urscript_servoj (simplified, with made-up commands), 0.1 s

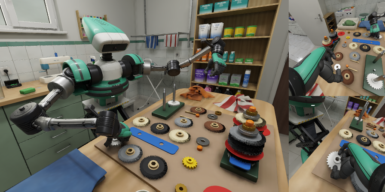R joints 64 56 -54 95 116 -100 -53, 398 -216 19, -41 -7 -91, -17 99 0, 26, tips 16 18 106, 16 75 107, 6 44 74, -10 40 66, -21 39 59. L joints 88 47 -35 60 98 -103 -17, 566 311 231, -27 -32 -91, -74 67 -1, 24, tips 17 -20 106, 17 -74 108, 6 -44 74, -10 -40 66, -21 -39 60. Torso joints 215. Base. Camera 859 -482 413, -66 66 -35, 71 70 -3
right: servoj([1.1253, 0.9784, -0.9504, 1.6521, 2.0193, -1.7428, -0.9263])
right: rq_move(186)
right: set_thumb([0.016, 0.018, 0.106])
right: set_index([0.016, 0.075, 0.107])
right: set_middle([0.006, 0.044, 0.074])
right: set_ring([-0.010, 0.040, 0.066])
right: set_little([-0.021, 0.039, 0.059])
left: servoj([1.5375, 0.8153, -0.6192, 1.0458, 1.7113, -1.7951, -0.3031])
left: rq_move(192)
left: set_thumb([0.017, -0.020, 0.106])
left: set_index([0.017, -0.074, 0.108])
left: set_middle([0.006, -0.044, 0.074])
left: set_ring([-0.010, -0.040, 0.066])
left: set_little([-0.021, -0.039, 0.060])
set_torso([0.215])
set_base([0.000, 0.000, 0.0000])

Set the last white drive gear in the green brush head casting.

right: servoj([1.1289, 0.9748, -0.9503, 1.6549, 2.0201, -1.7478, -0.9246])
right: rq_move(196)
right: set_thumb([0.016, 0.022, 0.106])
right: set_index([0.016, 0.072, 0.107])
left: rq_move(191)
left: set_ring([-0.010, -0.041, 0.065])
